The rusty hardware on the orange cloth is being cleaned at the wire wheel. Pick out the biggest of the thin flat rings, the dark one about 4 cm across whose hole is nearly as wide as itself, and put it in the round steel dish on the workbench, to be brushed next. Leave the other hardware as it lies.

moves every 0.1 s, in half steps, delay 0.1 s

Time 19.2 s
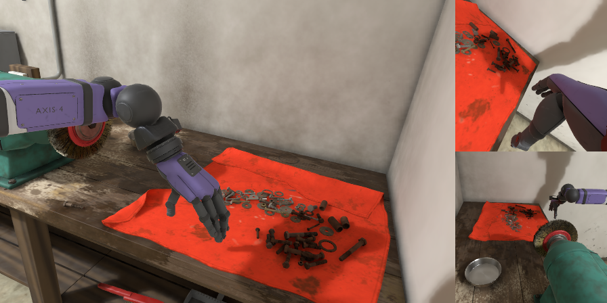C524 R491589366500600500592500460093t515490622i521603619m504605623r487605619l472601598e410532333

hold
Rm500499500
Ri498500500m500485501r500493502l500498501
Ri496500500m500461494r500464501l501481507
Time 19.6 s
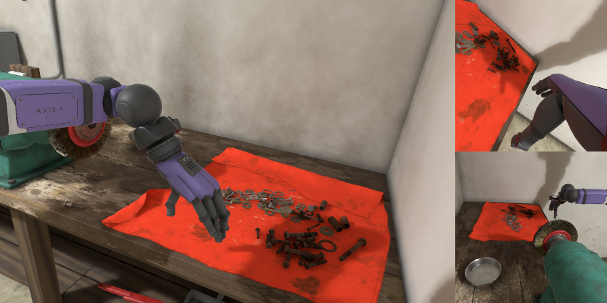C524 R491589366500600500592500460093t515490622i521603619m504604623r487605620l472601598e410532333

Ri495500500m501442477r501442485l504457503
Rm502448466r503438464l509439482
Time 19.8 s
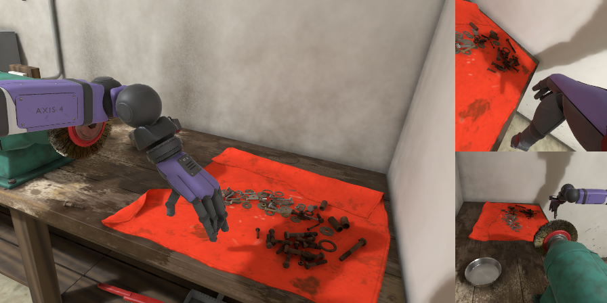C524 R491589366500600500592500460086t515490622i519603619m504579622r487584623l472591603e410532333

Rm502469470r504460461l509451468
Ri499500500r503483471
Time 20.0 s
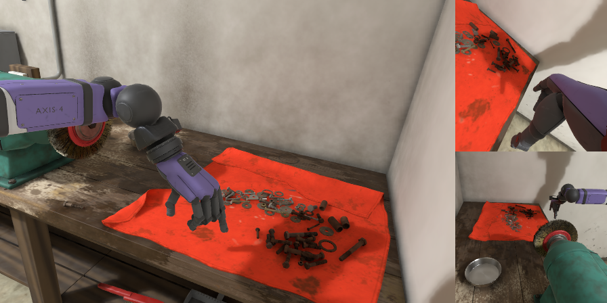C524 R491589366500600500592500460068t515490622i516603619m505543599r490541599l477548596e410532333

Rm501497493r501496487l503492483
Rl502498494
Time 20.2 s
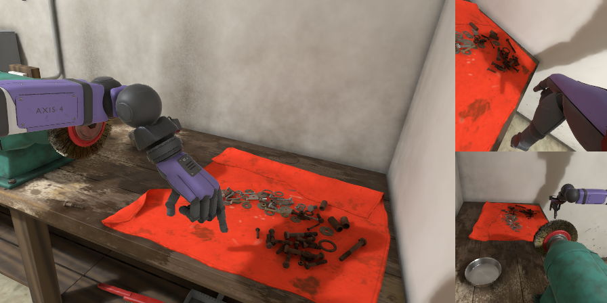C524 R491589366500600500592500460065t515490622i516603619m506537589r491532582l480534575e410532333

Rr500499498 B500504497
Rr500499498l501500498 B500513490
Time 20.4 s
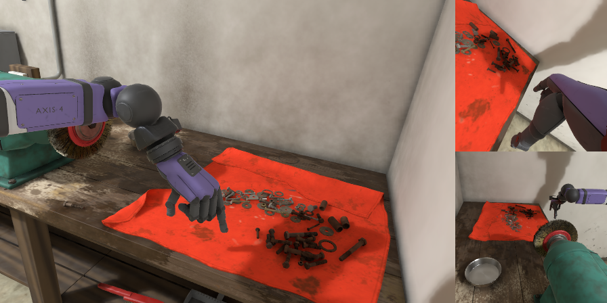C524 R491589366500600500592500460065t515490622i516603619m506537587r491532580l481533572e410532333

Rl501500499 B499526479
Rr500500499 B499539468
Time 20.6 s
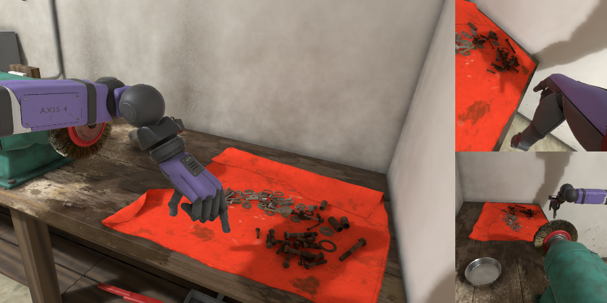C524 R493590367500600500591500458065t515490622i516603619m506537587r491531579l481532571e411532334

B498551459
B496559453
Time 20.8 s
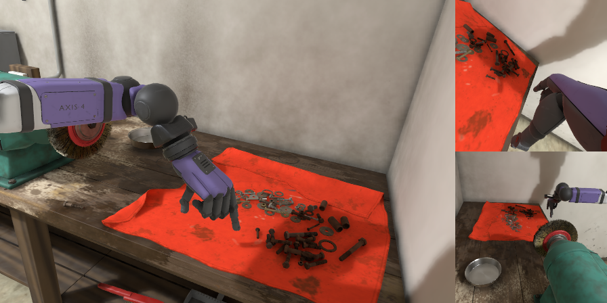C524 R499590370500600500589500454065t515490622i516603619m506537587r491531578l482532571e415532340

B493565448
B491568446
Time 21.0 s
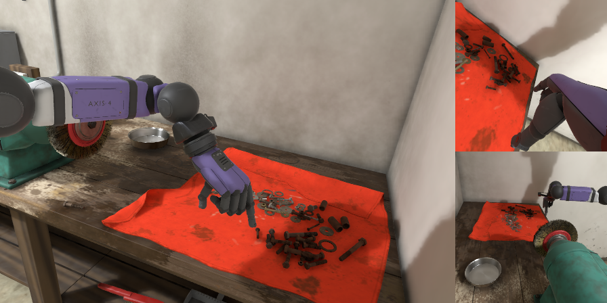C524 R508589374500600500585500448065t515490622i516603619m506537587r491531578l482532571e421532349

B488568445
B486563448
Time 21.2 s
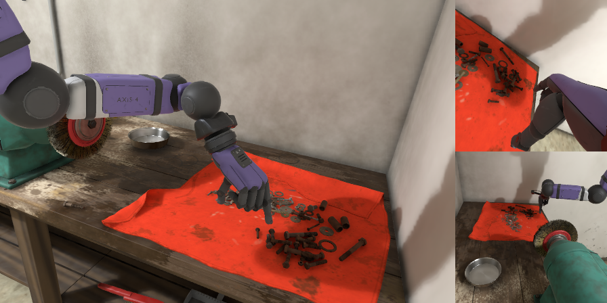C524 R517589379500600500581500442065t515490622i516603619m506537587r491531578l482532571e428532360

B486556453
B487547461
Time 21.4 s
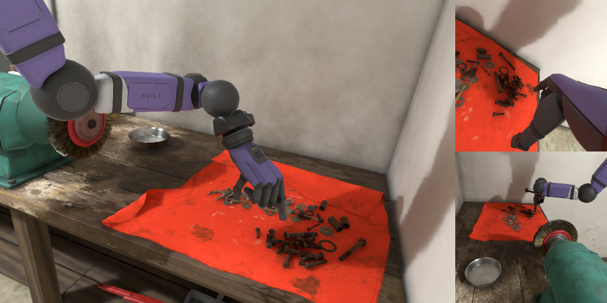C524 R524589383500600500577500436065t515490622i516603619m506537587r491531578l482532571e435532371

B488536470
B491523480
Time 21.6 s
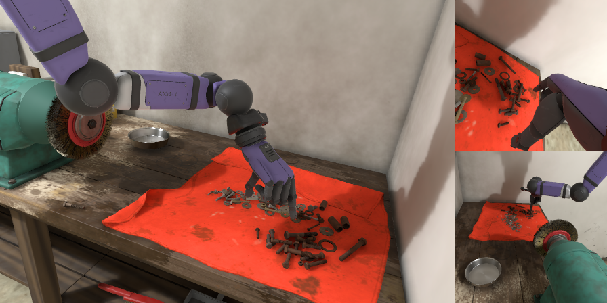C524 R530589385500600500573500432065t515490622i516603619m506537587r491531578l482532571e441532379

B496510490
hold
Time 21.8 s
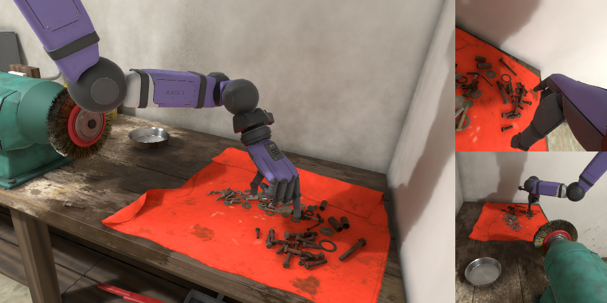C524 R532589386500600500571500430065t515490622i516603619m506537587r491531578l482532571e444532383

hold
hold
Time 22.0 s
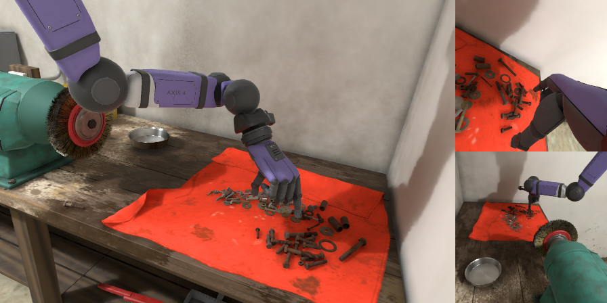C524 R532589386500600500571500430065t515490622i516603619m506537587r491531578l482532571e444532384

hold
hold
R504496499500492500500t500508500i500493502
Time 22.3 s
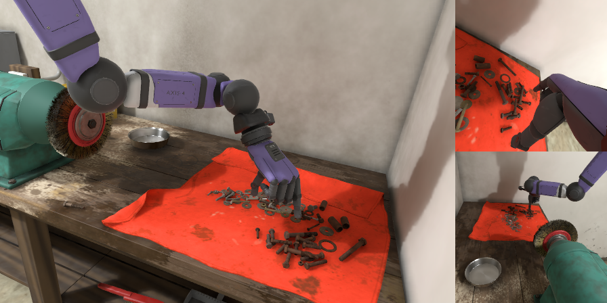C524 R531589386500600500571500430065t515490622i516603619m506537587r491531578l482532571e444532383

R509494499500482500500t500512500i499489503
R513490498500474500500t500512500
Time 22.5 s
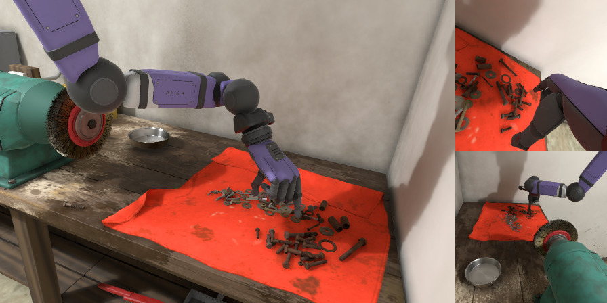C524 R532589386500600500574500432059t515494622i516600620m506537587r491531578l482532571e443533383

R516488499499468498500t500509498i499492501
R519486500499462498500t500510490i500491493
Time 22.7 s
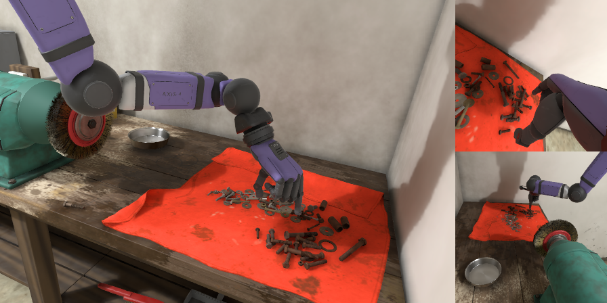C524 R533588386500600499580500440048t515502622i515593621m506537587r491531578l482532571e442533381

R518486498499460498500t500511486i501487483
R521484498499460498500t501511487i502489484
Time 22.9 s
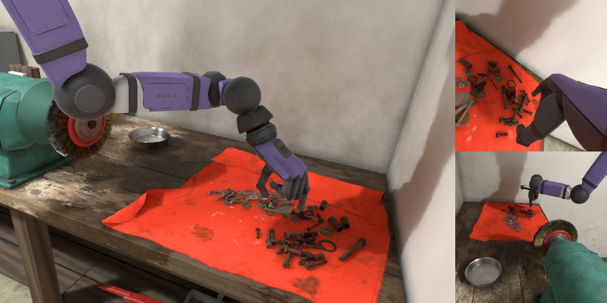C524 R535587386500600499587499451038t515509617i515587619m506537587r491531578l482532571e440535379

R521484498499460498500t500505493i500497493
R521486498500460500500t500501499i500501500
